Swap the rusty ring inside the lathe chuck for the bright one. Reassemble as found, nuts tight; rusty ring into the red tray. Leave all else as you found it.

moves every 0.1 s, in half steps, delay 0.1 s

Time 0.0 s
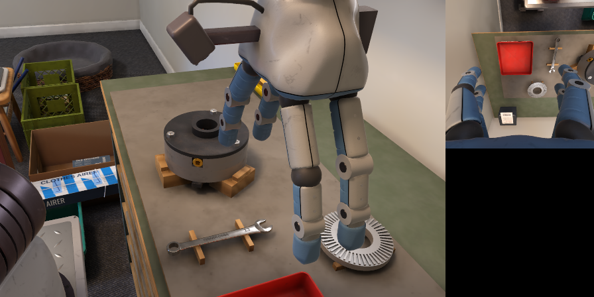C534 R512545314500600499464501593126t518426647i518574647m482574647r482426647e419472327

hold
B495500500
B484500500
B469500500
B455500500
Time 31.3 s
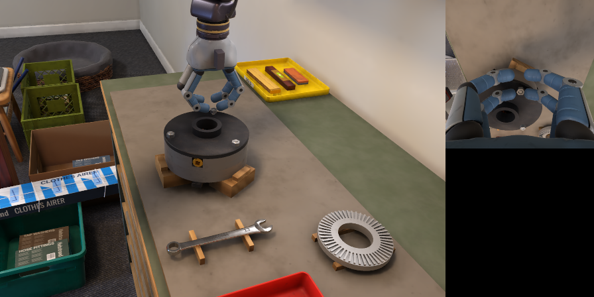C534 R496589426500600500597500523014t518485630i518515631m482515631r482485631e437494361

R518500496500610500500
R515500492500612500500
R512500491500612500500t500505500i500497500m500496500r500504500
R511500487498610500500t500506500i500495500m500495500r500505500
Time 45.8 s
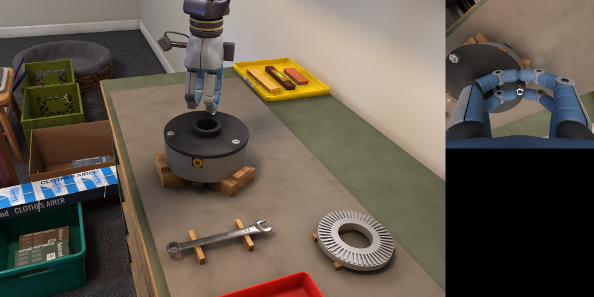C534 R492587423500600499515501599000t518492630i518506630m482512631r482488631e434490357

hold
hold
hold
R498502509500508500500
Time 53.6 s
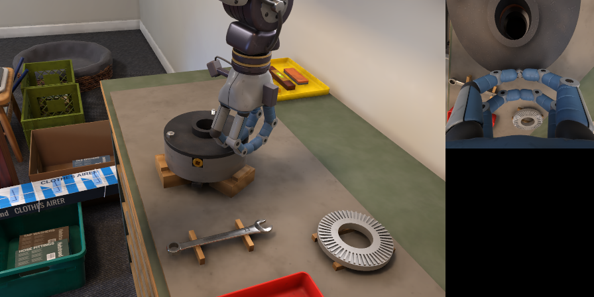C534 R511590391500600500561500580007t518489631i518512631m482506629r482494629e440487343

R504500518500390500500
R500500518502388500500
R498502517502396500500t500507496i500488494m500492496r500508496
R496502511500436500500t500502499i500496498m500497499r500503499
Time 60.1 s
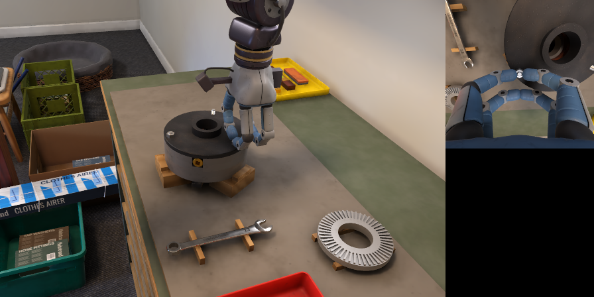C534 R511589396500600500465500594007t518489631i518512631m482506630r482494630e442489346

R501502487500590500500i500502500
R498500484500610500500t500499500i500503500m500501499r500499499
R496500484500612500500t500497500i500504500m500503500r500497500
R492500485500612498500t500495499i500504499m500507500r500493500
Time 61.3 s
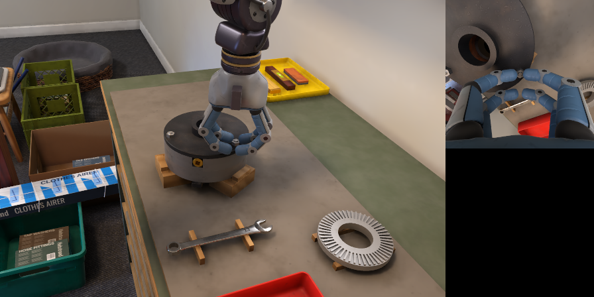C534 R507589390500600500599500486008t518489632i518513631m482510631r482490631e437485342

Rt500501498i500496498m500498499r500502499
R500500500500498500500t500505497i500492496m500495496r500505496
R500500500500490500500t500509496i500487493m500491493r500509493
R506500501500454500500t500509495i500486492m500490493r500510493
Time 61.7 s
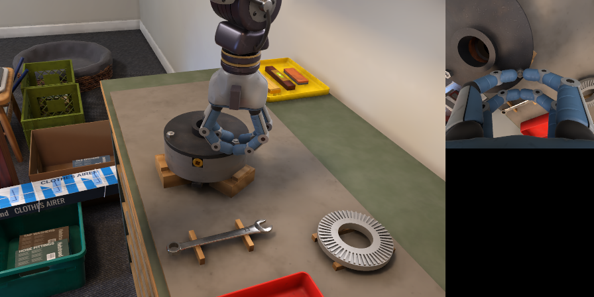C534 R507589390500600500599500486008t518489631i518513631m482506630r482494630e437485342

R513500501500414500500i500485491m500490494r500510494
R517502504500394500500
R516502506500390500500
R515500511500390500500
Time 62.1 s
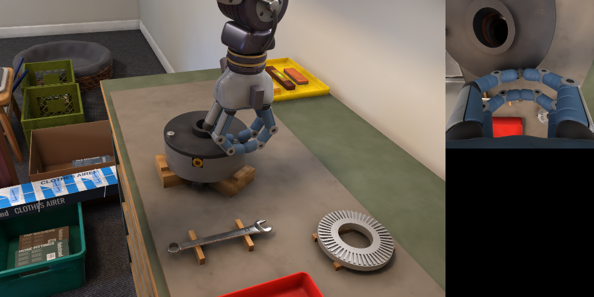C534 R509589390500600500588500548007t518490631i518513631m482506629r482494629e439486342

R512500514500390500500
R508502517502390500500
R505502519502388500500
R501500520500388500500
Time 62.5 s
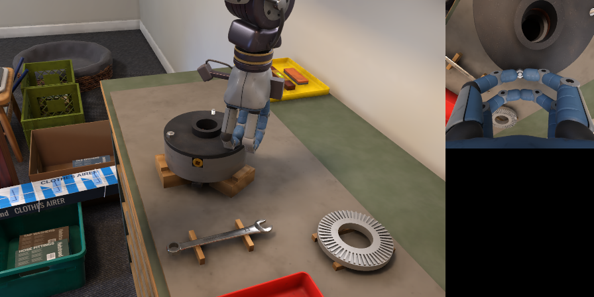C534 R511589393500600500523500597007t518489631i518512631m482506629r482494629e441488344

R498500519500398500500t500507496i500489494m500492496r500508496
R497502513502436500500t500503499i500496499m500497499r500503499
R499502504502484500500t500501500i500501500m500501500r500499500
R501502496500544500500t500500499i500502500
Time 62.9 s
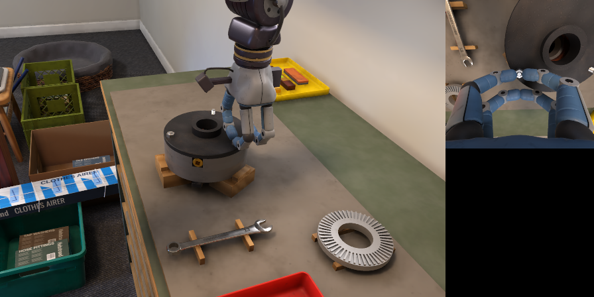C534 R511589396500600500464500593007t518488631i518511631m482506630r482494630e441489346

R501502487498590500500t500499499i500503500
R498502484500610500500m500501499r500499499
R496500484500612500500t500497500i500504500m500503500r500497500
R492498485500612500500t500495500i500504500m500504500r500496500
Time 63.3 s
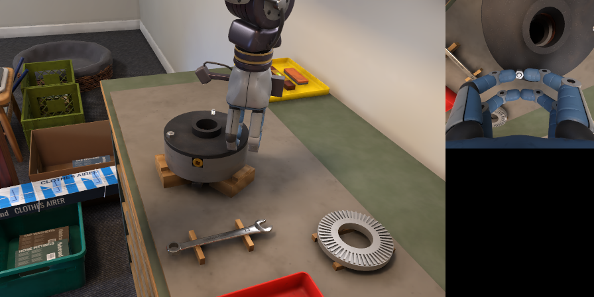C534 R511589393500600500528500596011t518487631i518514632m482508629r482493629e441488344

R490500486498612500500t500497500i500502500m500506501r500494501
R487500489498610500500r500494501
R486500491500610500500t500504500i500497499m500499501r500501501
R485498495500612500500t500507500i500494499m500496501r500504501
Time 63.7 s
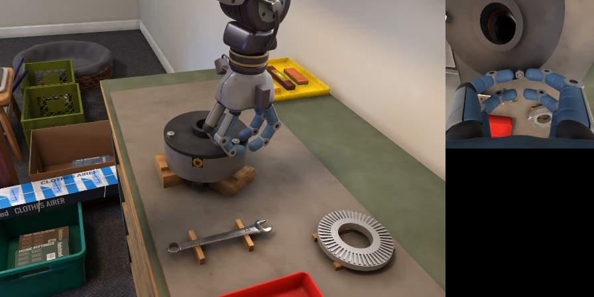C534 R509589390500600500590500544017t518484631i518517632m482513630r482487630e439486343

R485500497500604500500i500494499r500505500
R490500500498564500500t500505500i500495500m500495500r500505500
Rt500499500i500500499m500494500r500505500
R500502500500502500500t500501499i500496498m500498499r500502499
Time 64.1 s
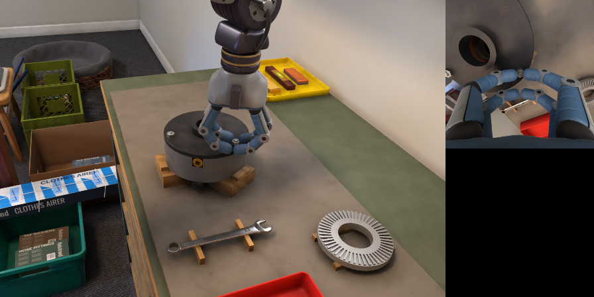C534 R506589390500600500599500485008t518489632i518513632m482508631r482492631e437485342

Rt501504496i500492495m500495496r500505496
Rt500507495i500487493m500491493r500509493
Rt500508495i500486492m500490493r500510493
Rt500509495i500485492m500490494r500510494
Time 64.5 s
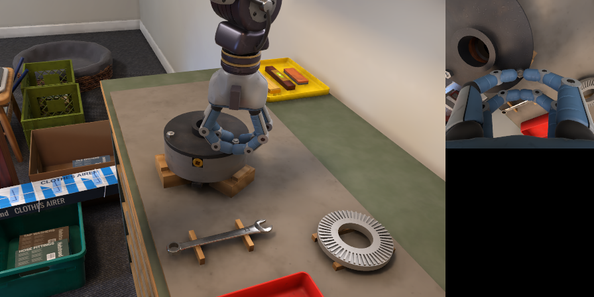C534 R507589390500600500599500485008t518489631i518513631m482506629r482494629e437485342

hold
R500500500500492500500
R506500501500452500500
R515500501500412500500
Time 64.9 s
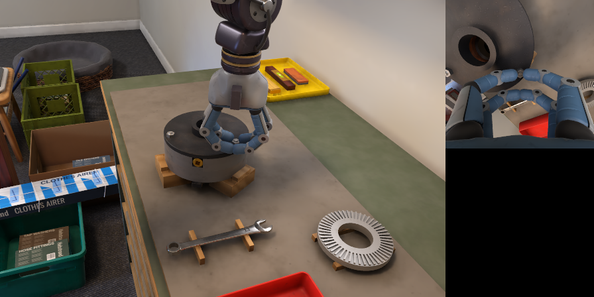C534 R507589390500600500600500492007t518490631i518513631m482506629r482494629e437485342

R515500505500394500500
R516500508502390500500
R515500511502390500500
R512500514500390500500
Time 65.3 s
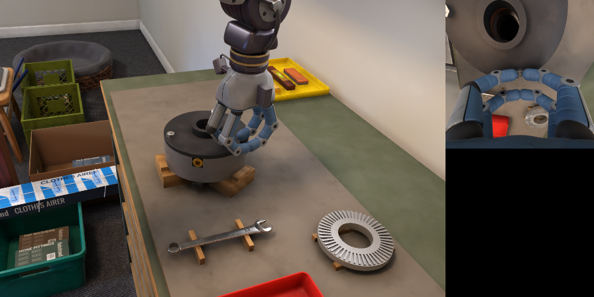C534 R510589391500600500576500566007t518489631i518512631m482506629r482494629e439486343

R508500517500390500500
R504500518502390500500
R500500518502390500500
R498500519500396500500t500506496i500489494m500492496r500508496
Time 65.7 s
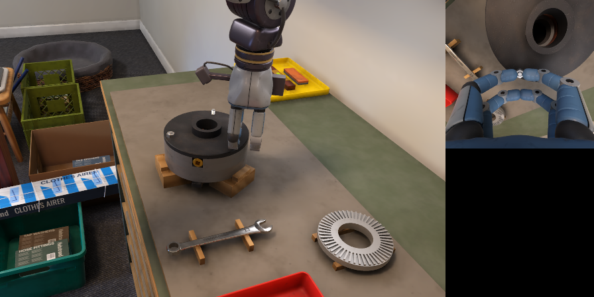C534 R512589394500600500502500600007t518489631i518512631m482506629r482494629e441488344

R499502513500434500500t500502499i500496498m500497499r500503499
R499502504502484500500t500500499i500501500m500501500r500499500
R501502496500544500500t500499500
R501500487500590500500i500502500
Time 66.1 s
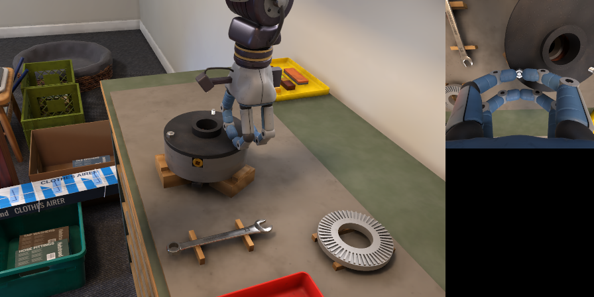C534 R511589395500600500469500595008t518488631i518512631m482507630r482493630e441489346

R498500484500610500500t500499500i500503500m500501499r500499499
R496500484500612500500t500497500i500504500m500503500r500497500
R494500485498610500500i500504500m500507501r500493501
R490500486498610500500i500502500
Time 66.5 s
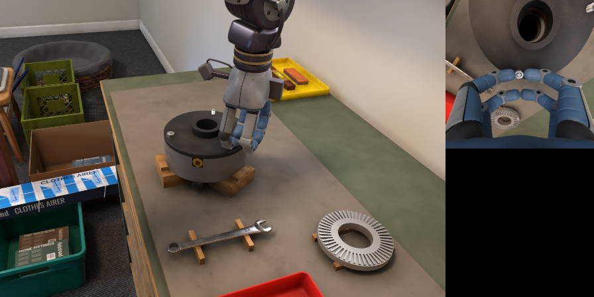C534 R511589392500600500547500588013t518486631i518515631m482509629r482491629e441488344

R487500489500612500500i500500499m500505501r500495501
R486500493500612500500t500504499i500497499m500498500r500502500
R485500495498610500500t500507499i500494499m500495500r500505500
R485500497498602500500i500495500
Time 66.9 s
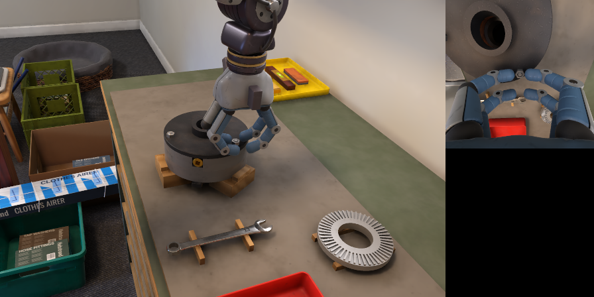C534 R508589390500600500597500524013t518486631i518515631m482513630r482487630e439486342

R489498498500564500500t500504500i500495500m500495500r500505500
R496500501500522500500t500499499i500500499m500495500r500505500
Rt500498499i500500499m500495500r500505500
Rt500502499i500496498m500498499r500502499
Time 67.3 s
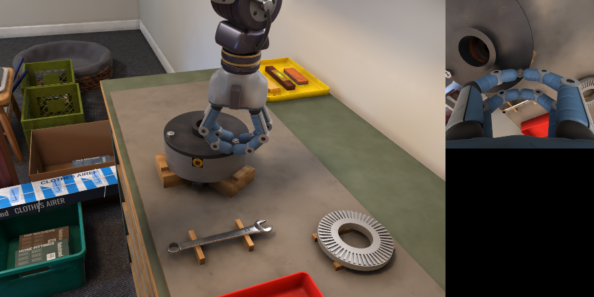C534 R507589390500600500599500485008t518489631i518513631m482507631r482493631e437485342

Rt500506498i500491496m500494496r500505496
R502500500500490500500t500509495i500486493m500490492r500510492
R506500501500454500500i500486492
R513500501500414500500t500509495i500485492m500490494r500510494
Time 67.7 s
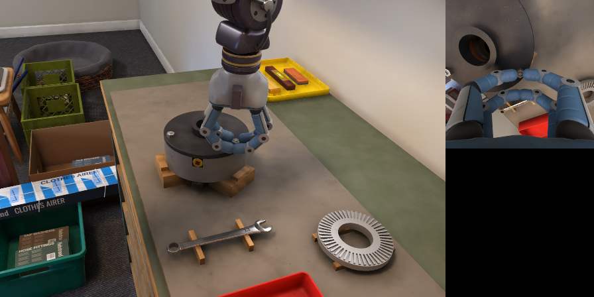C534 R507589390500600500600500493007t518490631i518513631m482506629r482494629e437485342

R515500505502394500500m500490494
R516500508502390500500t500509494
R513502511500390500500
R512502514500390500500
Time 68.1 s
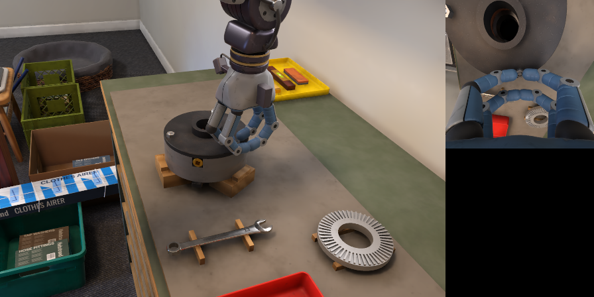C534 R510589391500600500576500565007t518489631i518512631m482506629r482495629e439486342

R508502517500390500500
R504502518502390500500
R500502518502388500500
R498502519501396498500t500507496i500489494m500492496r500507496
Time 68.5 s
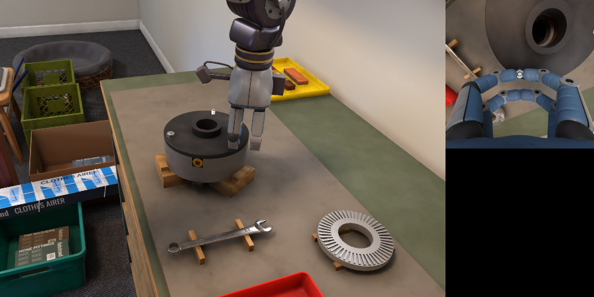C534 R512589394500600500502500600007t518489631i518512631m482506629r482495629e441488344

R497502513500436498500t500503499i500496498m500497499r500503499
R499502504500484500500t500499500i500501500m500501500r500500501
R501502496500544500500r500499500
R502502489500590500500t500499500i500502500
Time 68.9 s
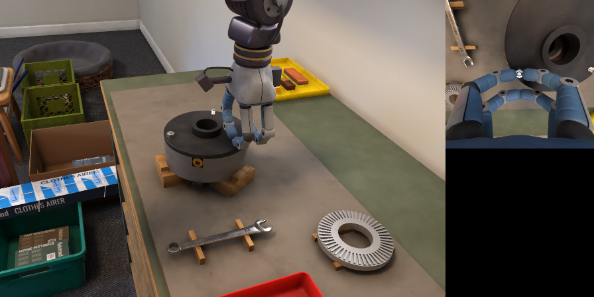C534 R511589395500600500469500595008t518488631i518512631m482507630r482494630e441488346

R498500484500608500500t500499500i500502500m500500499r500499499
R496502484500612500500t500498499i500504500m500502499r500497499
R492500485500612500500t500496499i500504500m500507500r500494500
R490500486500612500500t500498500i500502500m500507501r500493501
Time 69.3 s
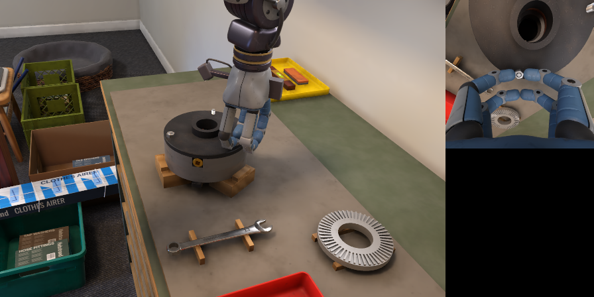C534 R511589392500600500547500588013t518486631i518515631m482508629r482492629e441488344

R487498489498610500500t500499500
R486500491498610500500t500504500i500497499m500499501r500501501
R485500495500610500500t500507500i500494499m500496501r500504501
R485500497500604500500
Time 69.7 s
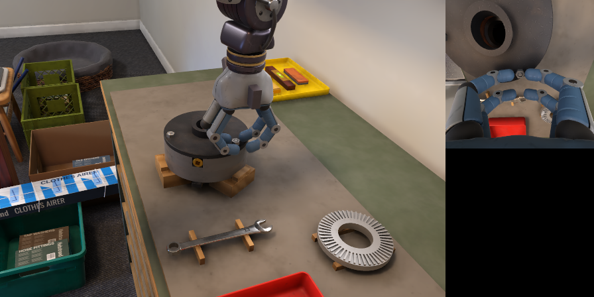C534 R508589390500600500597500524013t518486631i518515631m482513630r482487630e439486342

R490500500500564500500t500505500i500495500m500495500r500505500
R496500501500522500500t500499499i500500499m500495500r500505500
Ri500500499m500495500r500505500
Rt500501498i500496498m500498499r500501499
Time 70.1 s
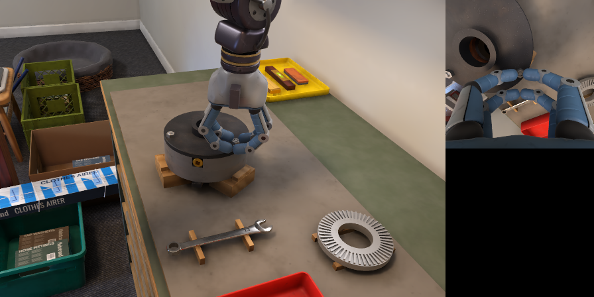C534 R506589390500600500599500485008t518489631i518513631m482508631r482493631e437485342

R500500500500498500500t500505497i500491496m500495496r500505496
Rt500508496i500487493m500491493r500509493
Rt500509495i500486492m500490493r500510493
hold
R500500500500492500500i500485492
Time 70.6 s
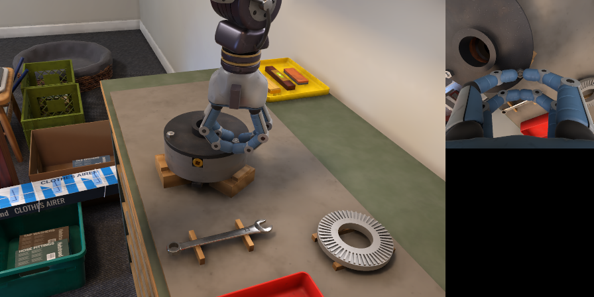C534 R507589390500600500599500485007t518490630i518513631m482506629r482494629e437485342

R506502501500454500500
R515502501500412500500
R517502504500392500500
R516502506500390500500
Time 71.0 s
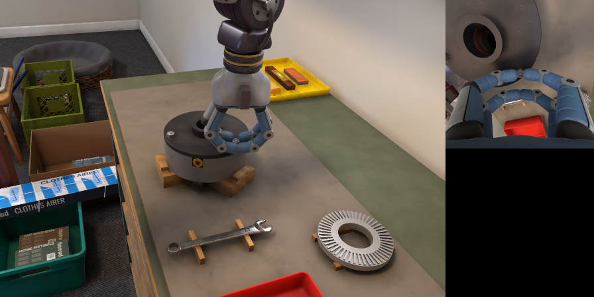C534 R508589390500600500598500519007t518490631i518513631m482506629r482494629e438486342

R513502511500390500500
R512502514500390500500
R508502517500388500500
R506502517502388500500
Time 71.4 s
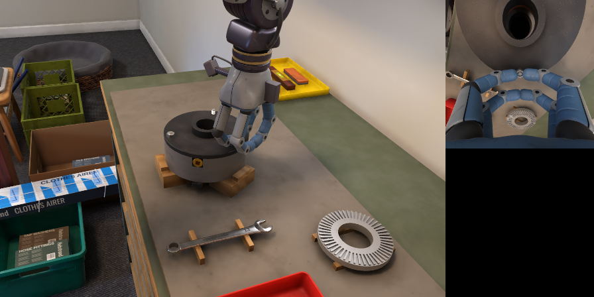C534 R511589392500600500552500585007t518489631i518512631m482506629r482494629e440487343

R503502520502390500500
R498502519500398500500t500507496i500489494m500493496r500507496
R497502513500434500500t500503499i500496498m500497499r500503499
R499502504500484500500t500501500i500501500m500501500r500499500
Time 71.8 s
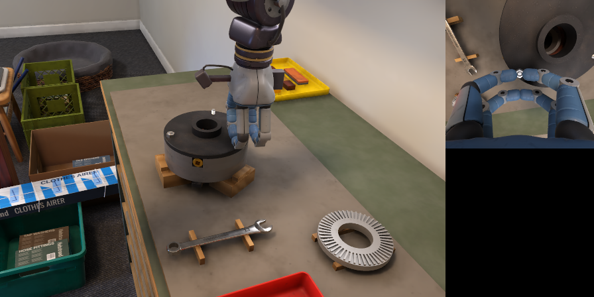C534 R512589395500600500474500596007t518489631i518512632m482506629r482494629e441488345

R501502496500542500500t500499500
R502502489500588500500i500502500
R499502486500610500500t500499499i500503500m500501499r500499499
R496500484500612500500t500498499i500504500m500503500r500497500
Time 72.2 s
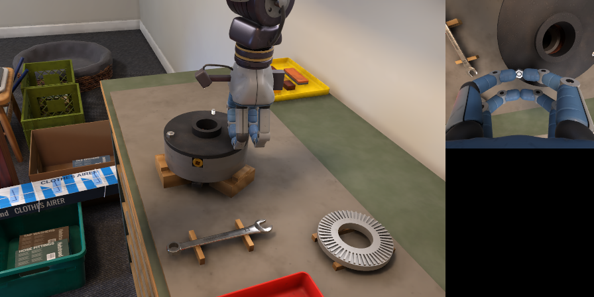C534 R512589394500600500496500600009t518487631i518513632m482507630r482493629e441488345

R494500485500612498500t500496499i500504500m500504500r500496500
R490500486498612499500i500502500m500505501r500495501
R487500489498610500500t500499500m500505501r500495501
R486500491500610500500t500504500i500497499m500499501r500501501
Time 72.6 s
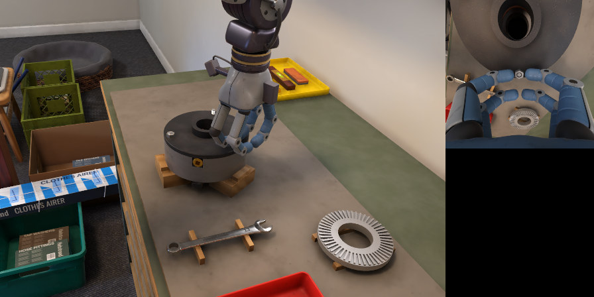C534 R510589391500600500572500569017t518484630i518516632m482511630r482489629e440487343

R484500494500612500500t500507500i500494499m500496501r500504501
R485498497500604500500i500494499
R490500500500564500500t500505500i500495500m500495500r500505500
Rt500499500i500500499m500495500r500505500
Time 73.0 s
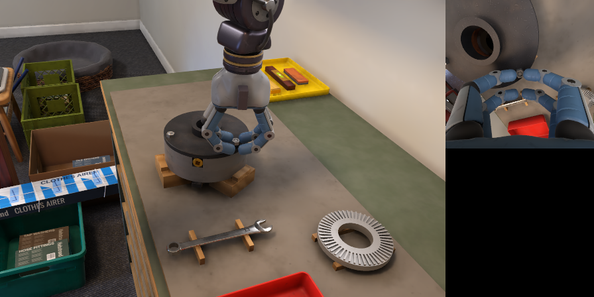C534 R507589390500600500600500495009t518488631i518513631m482509631r482490631e437485342

Rt500500499i500496498m500498499r500502499
Rt500503497i500492495m500495496r500505496
R500500500t500507496i500487493m500491493r500509493
R500500500500490500500t500508495i500486492m500490492r500510493
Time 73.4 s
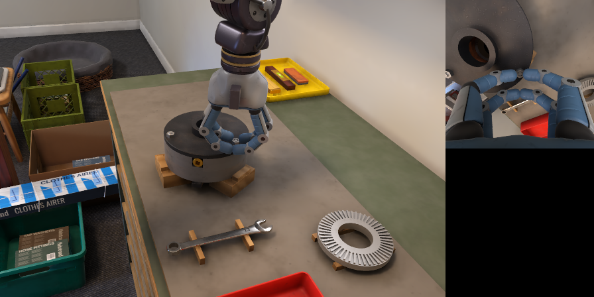C534 R507589390500600500599500485008t518489630i518513631m482507630r482493630e437485342

R506500501500452500500i500485492m500489494r500510494
R513500501500414500500
R515500505500394500500
R514500509500390500500m500490494
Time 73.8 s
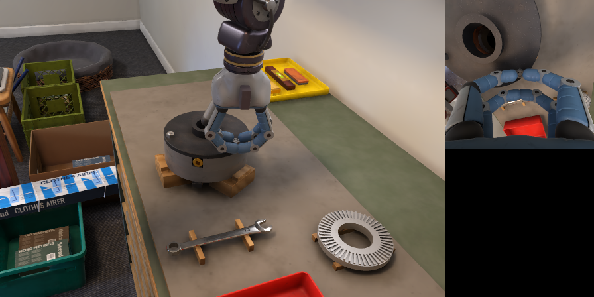C534 R508589390500600500598500519007t518489630i518513631m482505629r482494629e438486342

R513500511500390500500
R512500514500390500500
R508500517502388500500
R504500518502388500500
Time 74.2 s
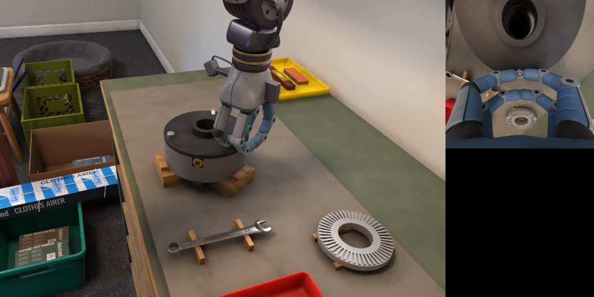C534 R511589392500600500552500585007t518489630i518512631m482505629r482494629e440487344

R500500518500390500500
R498500517500398500500t500507496i500490494m500493496r500508496
R496500511500436500500t500502499i500497498m500497499r500503499
R499500504500484500500t500500499i500501500m500500501r500499500
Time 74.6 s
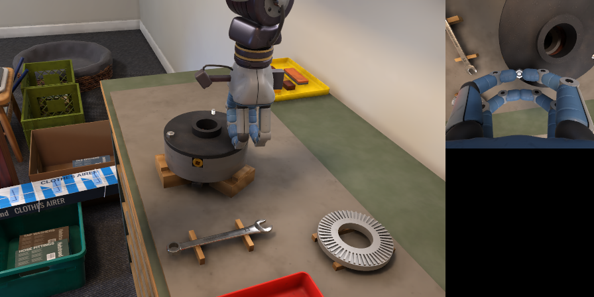C534 R512589395500600500473500596007t518488631i518511631m482505629r482494629e441488345

R501500496500542500500t500499500m500501500
R501502487500590500500i500502500
R498500484500608500500t500499500i500502500m500501499r500500499
R496500484500610500500t500497499i500504500m500503499r500498499
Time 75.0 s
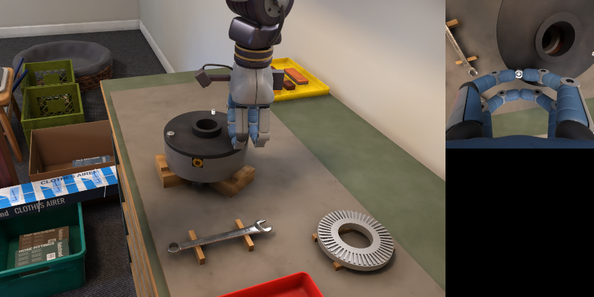C534 R512589394500600500497500600009t518487631i518512631m482507630r482493629e441488345

R492500485500612500500t500496500i500504500m500505500r500495500
R490500486500612500500t500498500i500502500m500507501r500494501
R489498488498610500500r500494502
R486500491498610500500t500504500i500498500m500499501r500501502
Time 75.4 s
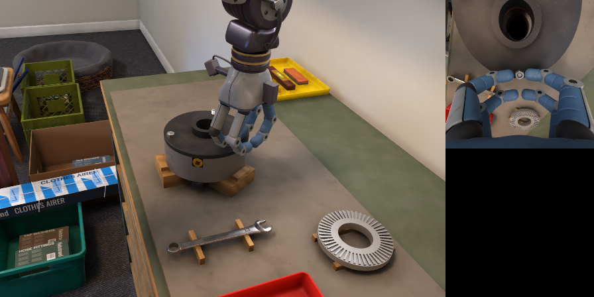C534 R510589391500600500572500569016t518484631i518516631m482511630r482489629e440487343

R483500496500610500500t500507500i500495500m500496501r500504501
R485500497500604500500i500495500m500495500
R492500500500564500500t500505500i500500499m500495500r500505500
R496502501498522500500t500499500i500501499m500495500r500505500
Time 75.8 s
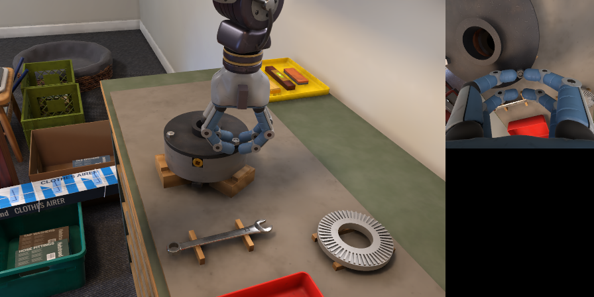C534 R507589390500600500600500495008t518489631i518513631m482510631r482490631e437485342

Rt500499499i500499499m500498500r500503500
R500500500500498500500t500502498i500493497m500496497r500504497
Rt500504498i500492497m500495496r500504496
R500500500i500492497r500504496
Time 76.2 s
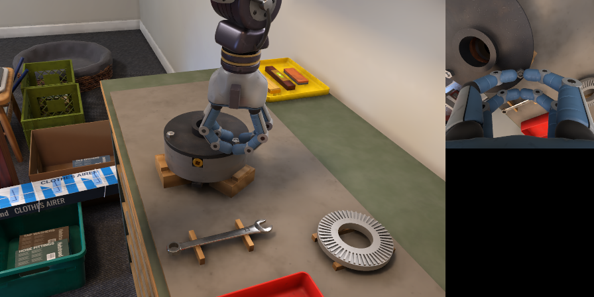C534 R506589390500600500599500485008t518489630i518513631m482507631r482493631e437485342

Rt500504498i500491496m500495497r500505497
Rt500505497i500490495m500494497
R500500500500492500500r500506497
R506502501500454500500t501506496i500489494m500493496r500507496
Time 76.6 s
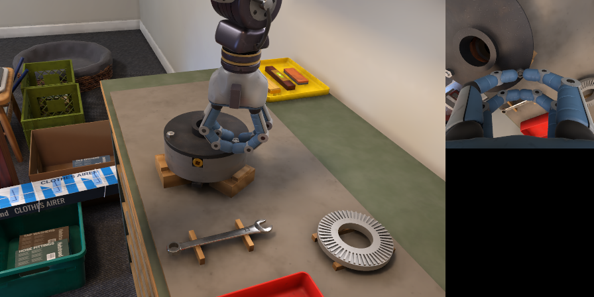C534 R506589390500600500599500486007t518490630i518513631m482506629r482494629e437485342

R515502501500412500500
R517502504500394500500t500507496i500487493m500492495r500509495
R516500508502390500500
R513500511502388500500t500509495i500486493m500490494r500510494
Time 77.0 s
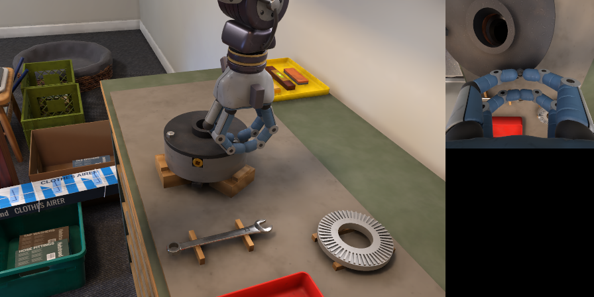C534 R509589390500600500588500548007t518489631i518512631m482506629r482494629e439486342

R512500514500388500500
R508500517500388500500
R504502518500390500500
R500502518502390500500
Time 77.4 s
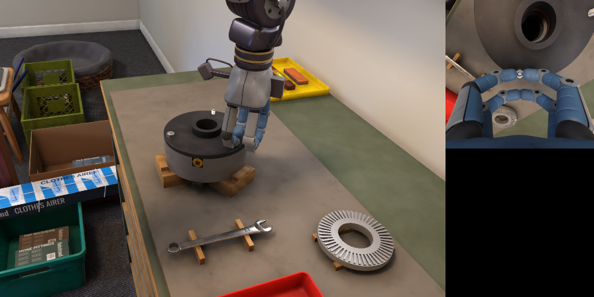C534 R512589393500600500523500597007t519489631i518512631m482506629r482494629e441488344

R498502519502396500500t500507495i500490494m500492495r500508495
R497502513500434500500t500502499i500496499m500497499r500503499
R499502504500484500500t500499500i500501500m500501500r500499500
R501502496500544500500
